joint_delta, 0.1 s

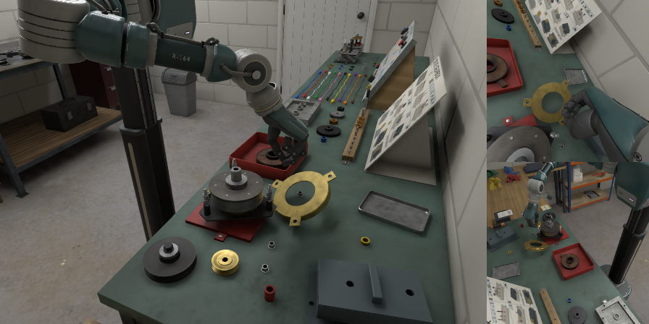R joints 93 66 -109 105 82 -46 9, 520 -240 165, -13 -8 -99, 83 53 -16, 0, tips 17 52 116, 23 58 123, 6 54 121, -10 43 56, -22 42 51. Torso joints 827. Base. Camera 715 -847 534, -37 78 -51, 91 42 -2

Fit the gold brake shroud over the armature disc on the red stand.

R487529511537580486316507t498484508i500502502m501503504r500497510l501497509 B500500501
